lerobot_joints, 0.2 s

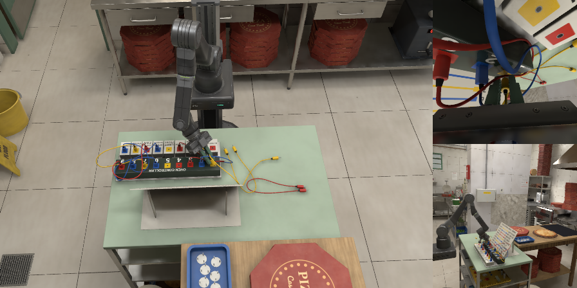R joints 15 44 100 80 39 -128, 539 2 86, 51 51 -69, -71 71 0, 13. Torso joints 537. Base. Camera 1490 17 1536, -58 1 -81, 3 100 -1
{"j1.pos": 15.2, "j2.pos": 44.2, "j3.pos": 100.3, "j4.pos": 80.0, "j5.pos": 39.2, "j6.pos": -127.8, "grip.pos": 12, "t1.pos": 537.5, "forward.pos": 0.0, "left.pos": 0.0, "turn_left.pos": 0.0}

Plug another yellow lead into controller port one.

{"j1.pos": 15.1, "j2.pos": 44.3, "j3.pos": 100.6, "j4.pos": 79.6, "j5.pos": 38.9, "j6.pos": -127.6, "grip.pos": 0, "t1.pos": 537.2, "forward.pos": 0.0, "left.pos": -0.2, "turn_left.pos": 0.0}
